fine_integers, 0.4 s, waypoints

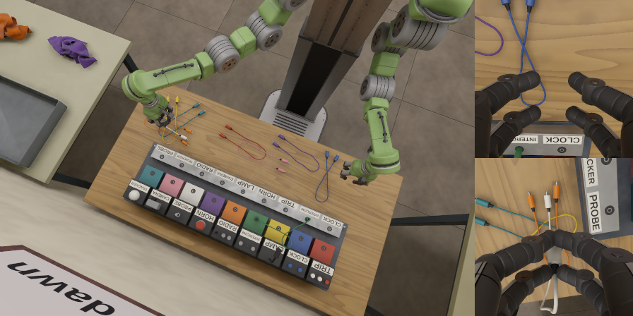R 532 -493 227, 0 6 -100, 99 -17 -1, 0, tips 18 -4 146, 18 5 146, -18 10 145, -18 -9 145. L 439 276 165, 0 0 -100, 0 100 0, 24, tips 18 20 147, 18 -20 147, -18 -20 147, -18 20 147. Base. Camera 802 -61 1237, -23 -10 -97, -39 92 0
53227,-49310,22714,-23624,-19953,-632,0,1842,-382,14561,1842,548,14585,-1842,966,14485,-1842,-898,14478,43851,27625,16512,-77,-31376,20,2435,1843,2012,14680,1842,-2022,14677,-1842,-1992,14656,-1842,1994,14679,0,0,0

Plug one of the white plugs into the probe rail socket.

59459,-49110,16909,-21647,-25435,2939,0,1842,2112,12991,1842,-3055,11992,-1842,-2329,12373,-1842,2392,12271,43885,27637,16499,-72,-31373,47,2412,1843,2020,14679,1842,-2032,14672,-1842,-1932,14657,-1842,1941,14673,-13,-1,-2
